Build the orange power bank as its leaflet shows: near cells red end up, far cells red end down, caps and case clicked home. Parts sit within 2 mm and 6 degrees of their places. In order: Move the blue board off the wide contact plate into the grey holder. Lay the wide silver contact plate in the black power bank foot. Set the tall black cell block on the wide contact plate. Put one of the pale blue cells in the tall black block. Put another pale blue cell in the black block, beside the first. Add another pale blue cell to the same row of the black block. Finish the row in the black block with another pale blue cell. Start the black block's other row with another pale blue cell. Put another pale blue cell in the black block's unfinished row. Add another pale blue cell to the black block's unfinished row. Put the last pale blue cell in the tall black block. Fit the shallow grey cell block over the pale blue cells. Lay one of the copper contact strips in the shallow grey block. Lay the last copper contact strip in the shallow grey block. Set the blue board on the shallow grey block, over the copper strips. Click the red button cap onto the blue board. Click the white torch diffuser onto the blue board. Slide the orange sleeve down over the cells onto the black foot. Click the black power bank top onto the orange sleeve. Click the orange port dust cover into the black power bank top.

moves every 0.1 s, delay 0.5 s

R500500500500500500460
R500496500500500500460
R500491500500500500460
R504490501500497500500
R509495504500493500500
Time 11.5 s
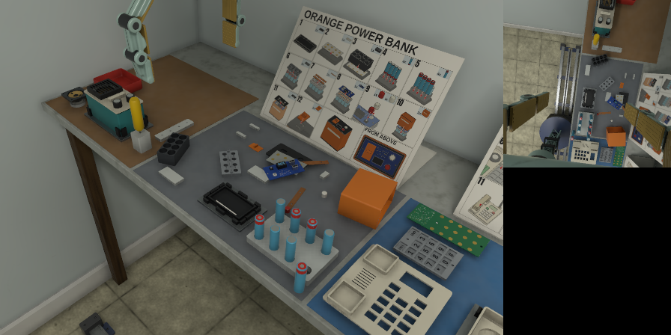C540 R476584421500600500569500572176e520452322

R517511509499488499500
R525529513499483499460
R530545516500479499460
R534551515500476498460
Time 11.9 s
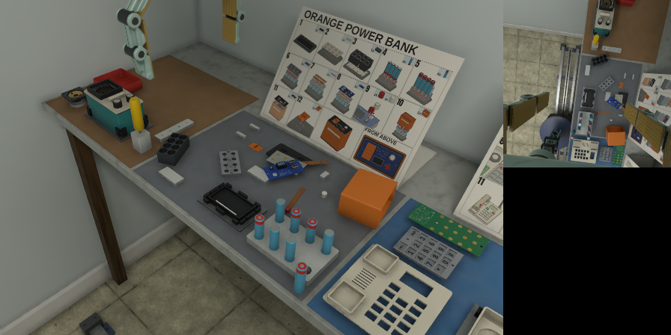C540 R476581421500600500569500572176e520451321

R535554516501475498460
R535556517501476498460
R535556517502476498460
R534556516502475498460
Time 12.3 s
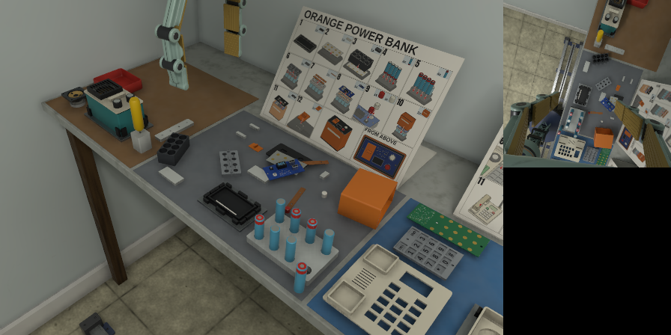C540 R484588425501600499553500585132e522453325

R535555516503475498460
R535555517503476499468
R531551515503478499500
R526544513502482499500
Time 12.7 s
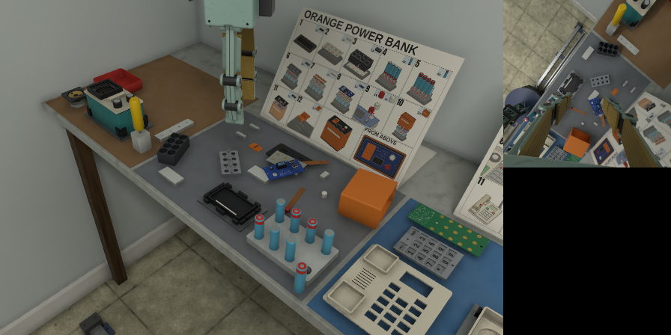C540 R499611431503600499520500598074e526461336

R517531508502487499500
R510519505502493499500
R504509502502497499500
hold
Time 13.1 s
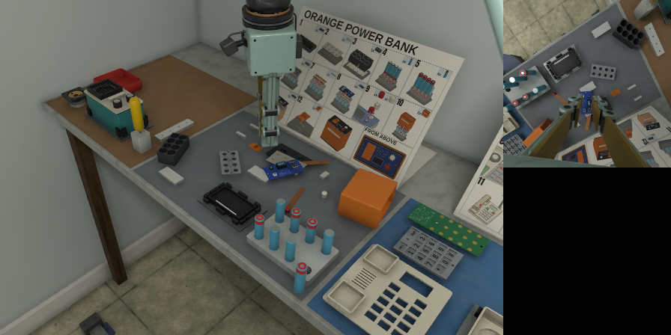C540 R513634438504600502484499599020e530471348

hold
hold
hold
hold
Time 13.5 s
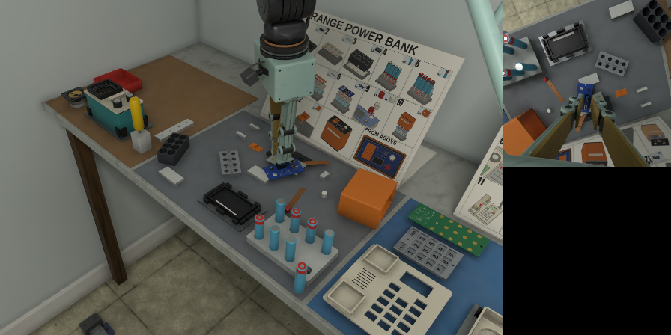C540 R519646441504600503468498595020e533479355

hold
R500504500
R500508500
R500513500
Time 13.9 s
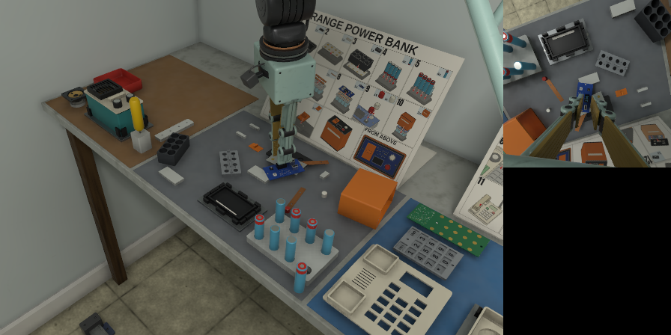C540 R519646441505600504468497595020e533479355

R501514500
R501511500
R500506500
hold
hold
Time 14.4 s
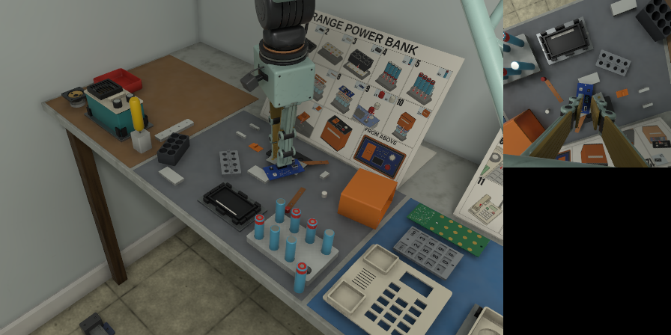C540 R519648441505600504468498595020e533480356

hold
R500500500501500500487
hold
hold
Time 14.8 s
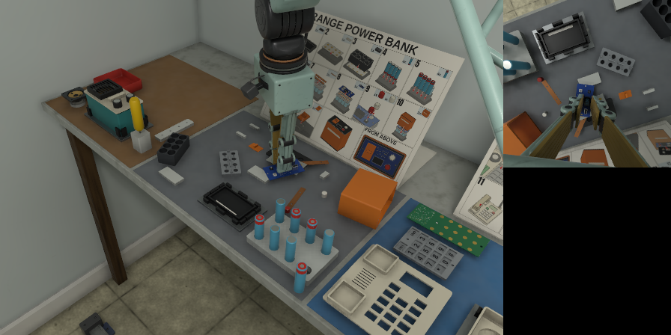C540 R520652441505600504468498595020e533483358

hold
hold
hold
R498497501500500500495
R495494503
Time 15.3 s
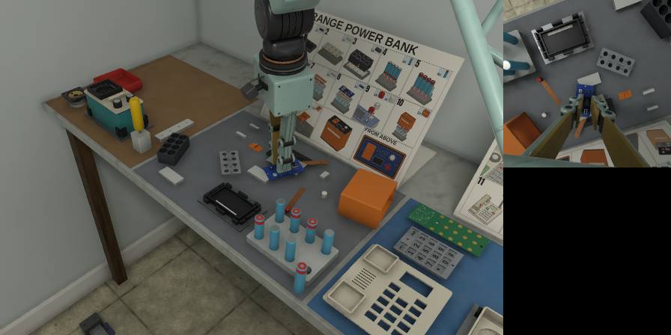C540 R519652441505600505468497595015e533482357

R485491509499500501500
R475490516
R462490524498500501500
R452491530498500501500
R446492533499500502500
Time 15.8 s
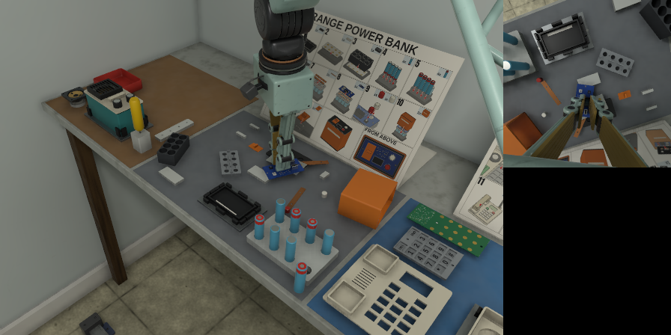C540 R519652441505600505468497595012e533482357

R446494533500500503500
R451498531500500503500
R457505527
R469516519
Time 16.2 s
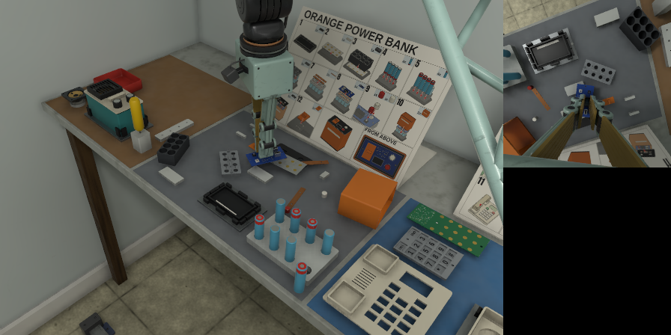C540 R507647449504600503468499595012e528485359

R481523512502500503500
R491524506
R497518502501500502500
R500510500
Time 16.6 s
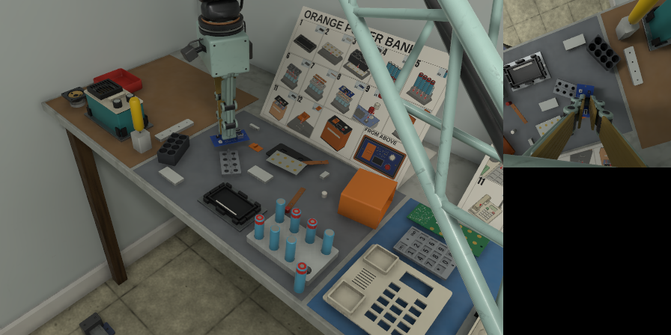C540 R486645462502600499468502595012e517499365

hold
hold
hold
R500500500500500500510
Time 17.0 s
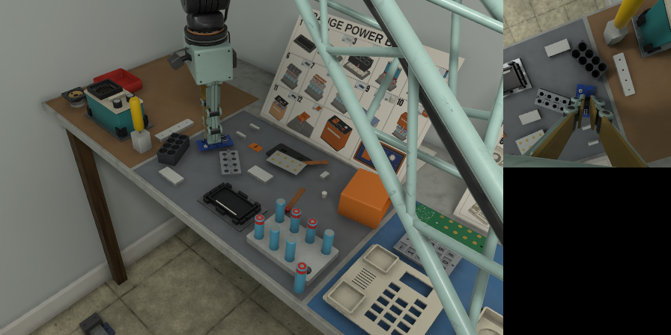C540 R479653467501600499468501595012e512511370

hold
hold
hold
hold
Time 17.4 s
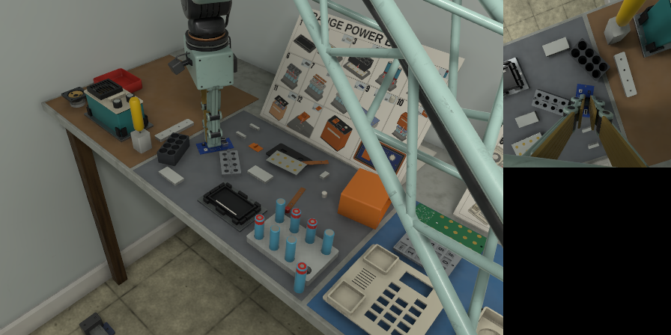C540 R479655467500600500468500595012e512511370

hold
R500495500
R501489500
R507482498500505500500
R514480494501510500532
R526484488501519500500
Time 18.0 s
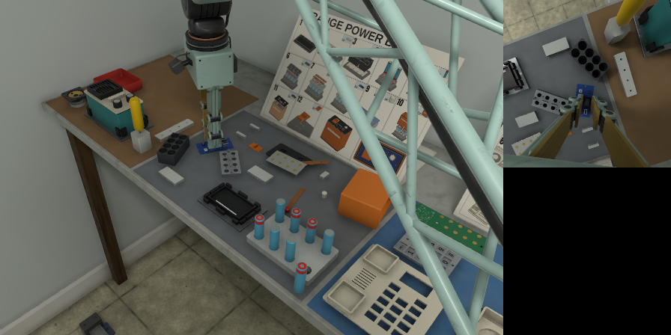C540 R479655467500600500468500595022e512511370

R536489484502526500500
R545496482502532500500
R548499480502535500500
R548500479501536499500
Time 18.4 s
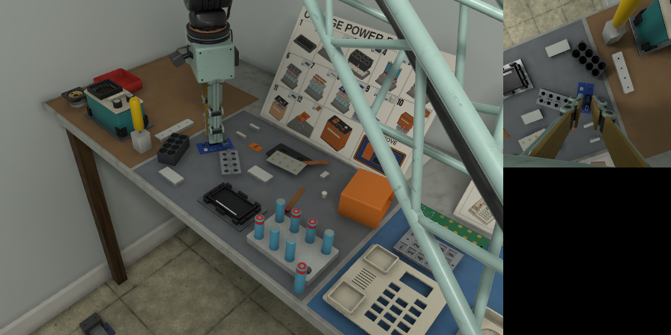C540 R481650466500600501473499596022e513508369

R547501480501535498500
R539502483501530498500
R531504486500523498500
R519504492499514498500
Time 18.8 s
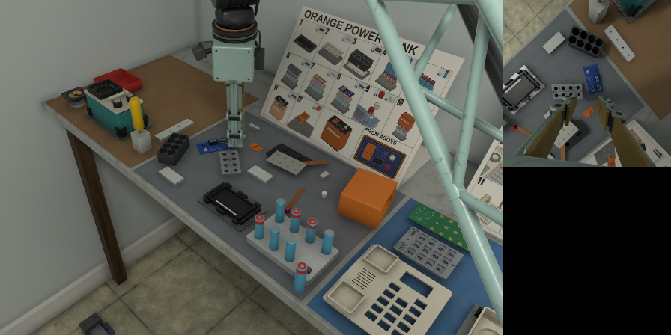C540 R496646459500600505512495599054e521495363

R510503496499506498500
R503502499499502498500
hold
hold
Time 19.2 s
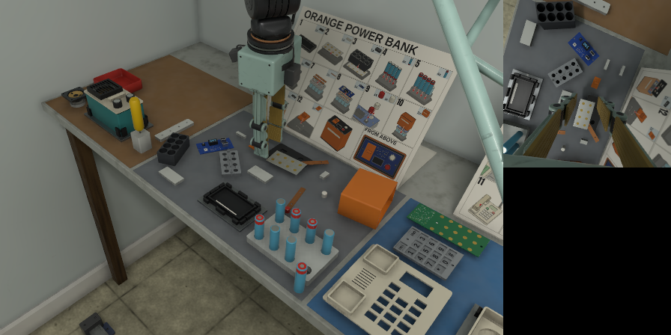C540 R514647451503600507556493583054e530485359

hold
hold
hold
hold
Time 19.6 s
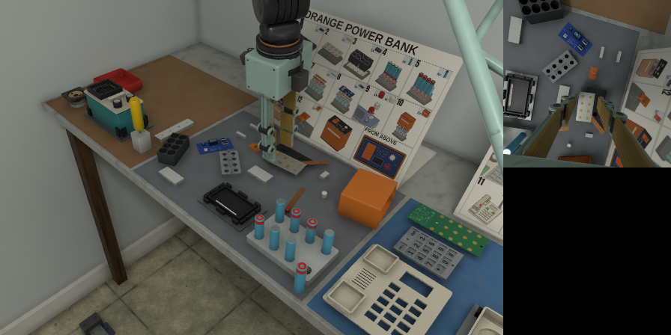C540 R518648449505600506564492577054e532484359

R500504500
R500509500
R500513501
R500513500
R500510500
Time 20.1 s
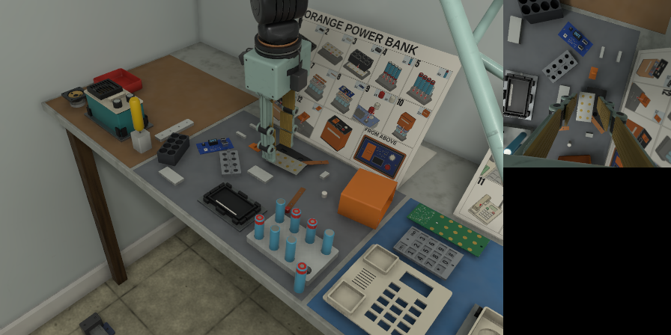C540 R518648449505600506563492577054e532485359

R500506500
R500502500
hold
hold
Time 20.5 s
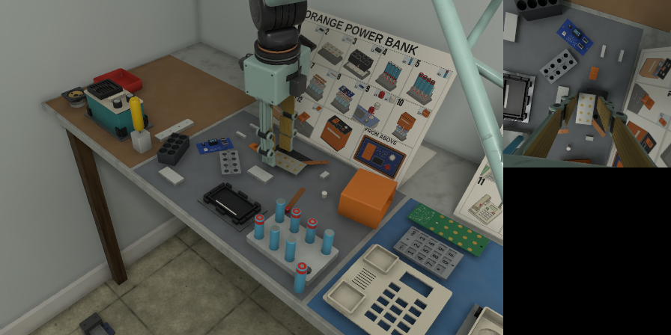C540 R518652450506600506563492577054e532486360

R500502500500500500485
hold
hold
hold
hold
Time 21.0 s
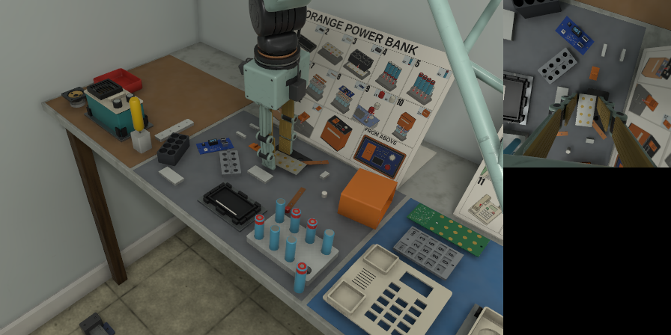C540 R518653449506600506563492577054e531488361

hold
hold
hold
R500500499
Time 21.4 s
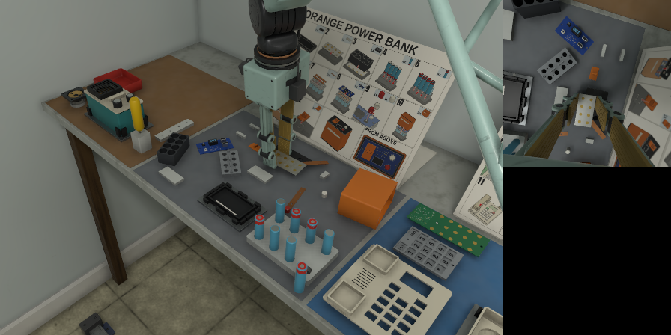C540 R518653450506600507563491577043e531487361

R500498499
R499496498
R496493496500500501500
R488492487500501503500
R480491477499501505500
R470491465499502506500
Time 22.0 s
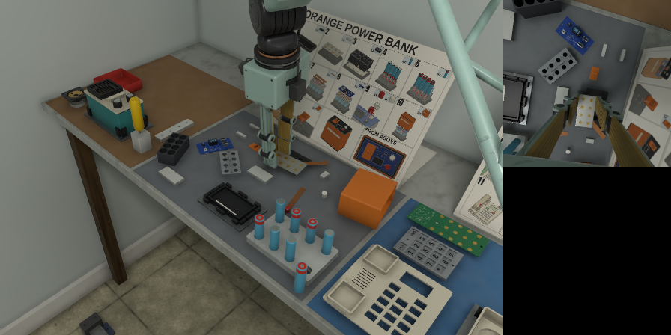C540 R518653449506600506563492577043e531487361

R462492457498503508500
R458494452498503509500
R460496453498503510500
R465498459498503509500
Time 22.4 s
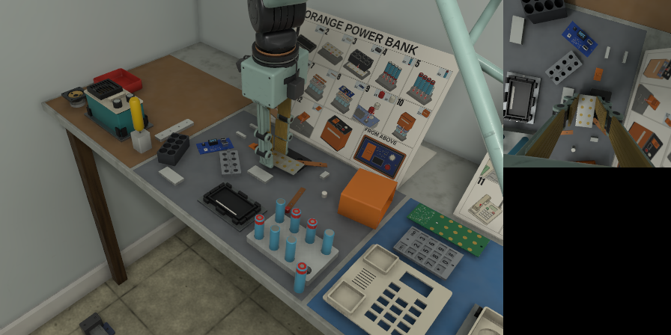C540 R515651446503600506564493576043e531485359

R472499468497502508500
R482501480497501506500
R491502490
hold
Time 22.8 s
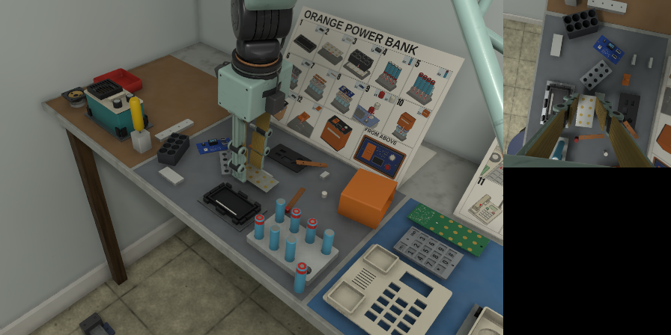C540 R499648428494600507567499574043e526475350

hold
R500500500
hold
hold
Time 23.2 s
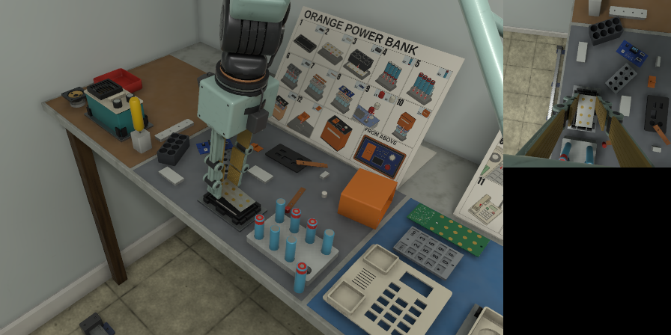C540 R488648417486599506569505572043e523470344

hold
hold
hold
hold
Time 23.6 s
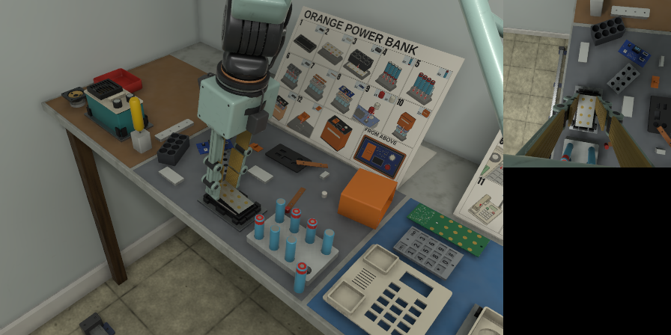C540 R488648416484599505569507572043e523470344

R500503500
R500505501501501500500
R500505501
R500502500
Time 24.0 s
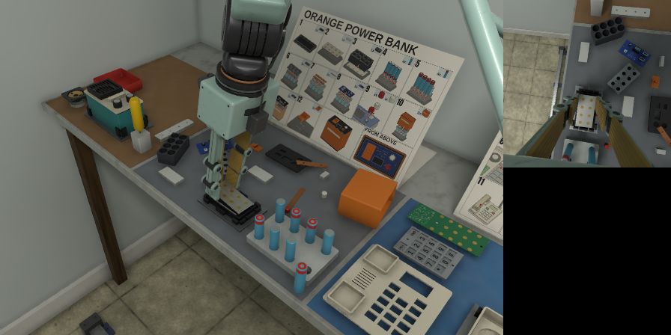C540 R488648416485599505569507572043e523470344

R501501500
R501501500501500499500
R501501500502500498500
R499501499502500497500
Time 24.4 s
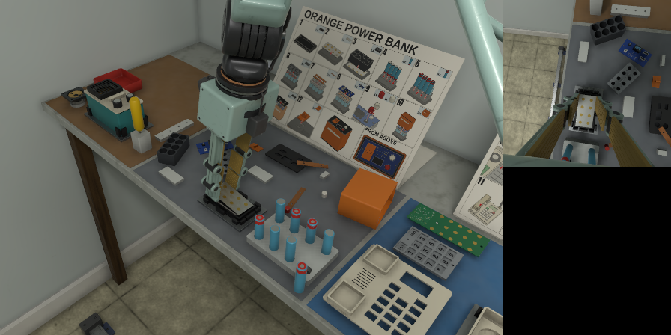C540 R488649416485599506570507571043e523471345

R499501499503500497500
R499501499503500497500
R499501499
R500501499
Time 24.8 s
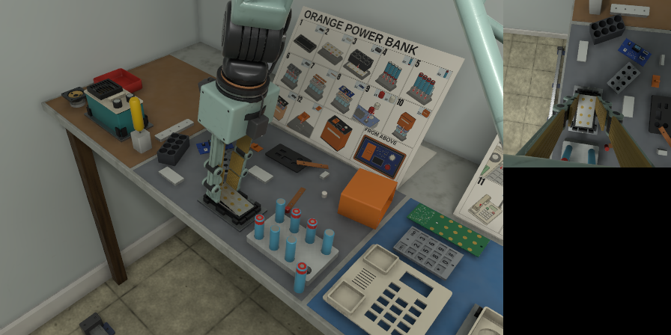C540 R488650417485599507570505571043e523471345

R501502499
hold
R500501500
hold
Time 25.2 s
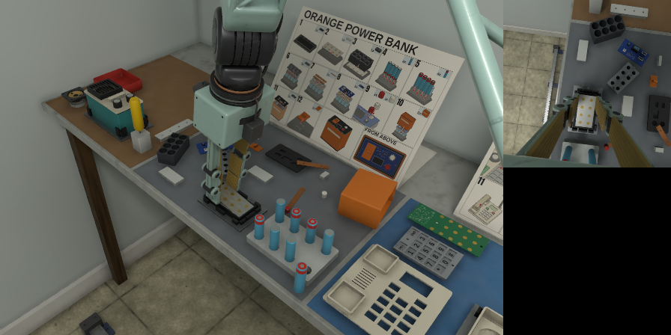C540 R488650416489599511570500571043e520470343

hold
R500500500500500500510
hold
hold
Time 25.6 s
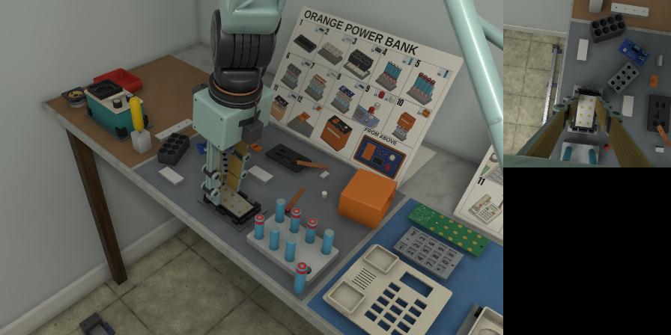C540 R488651416489599511570500571043e520470343

hold
hold
hold
hold
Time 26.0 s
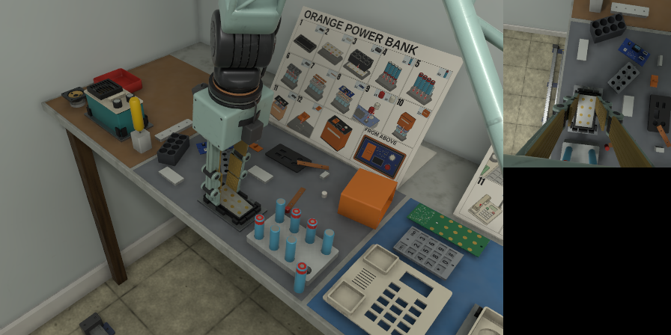C540 R488651416489599511570500571048e520470344

hold
hold
hold
hold
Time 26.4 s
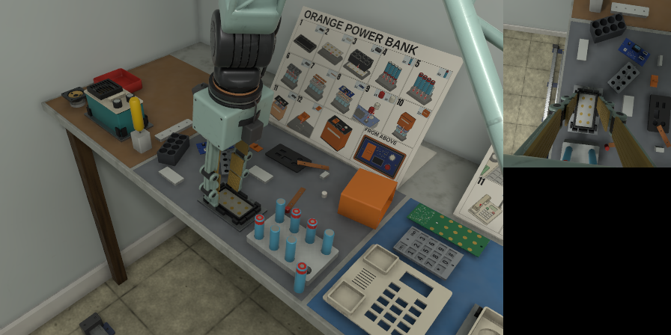C540 R488651416489599511570500571053e520470343

hold
R499497501
R498494504500499500540
R492491511499496499540
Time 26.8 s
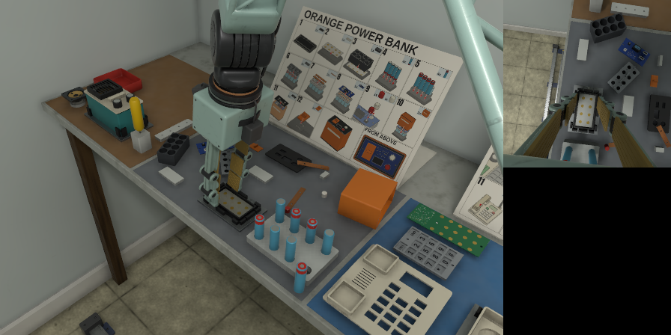C540 R488651416489599511570500571053e520470343

R484490520499493498540
R474492531498490497538
R468494540497488497500
R464496545497486496500
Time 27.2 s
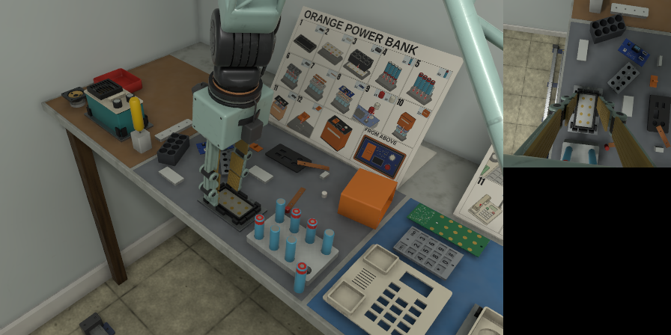C540 R488650416489599511570500572053e520470343

R463496546498485496500
R462497546499485496500
R463498546500486497500
R468500539500488497500
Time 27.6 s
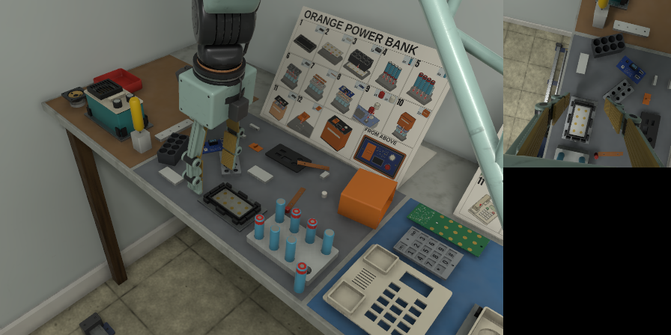C540 R480646426491599507561500579098e517473345

R475501531501491498500
R484504520502494500500
R491504510502497501500
hold
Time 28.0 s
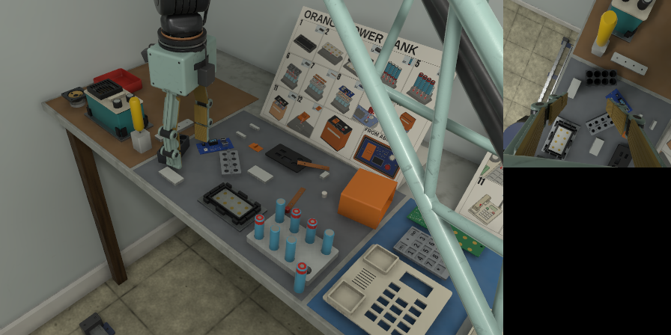C540 R466644445497600500543501590100e507490355

hold
hold
R500499500501500500500
hold
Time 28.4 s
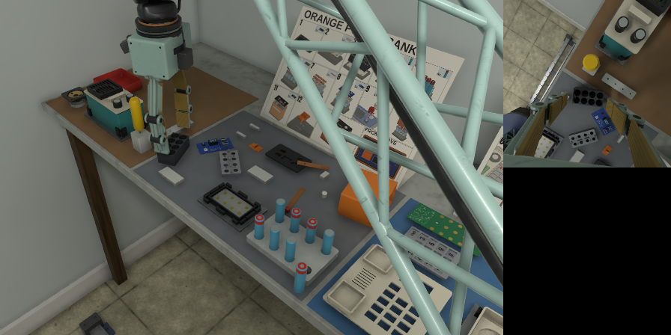C540 R457645456501600498532502595100e500506362

hold
hold
R500505500
R500509500
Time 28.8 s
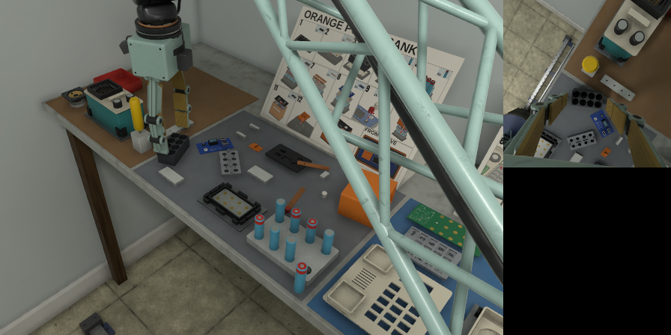C540 R456645457500600500532500595100e500506362

R500514500
R500514500
R500511500
R500507500
R500503500
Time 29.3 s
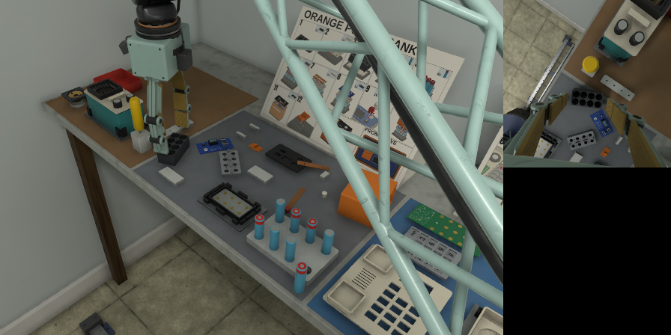C540 R456645457500600500532500595100e500506362

hold
R500500500500500500474
hold
hold
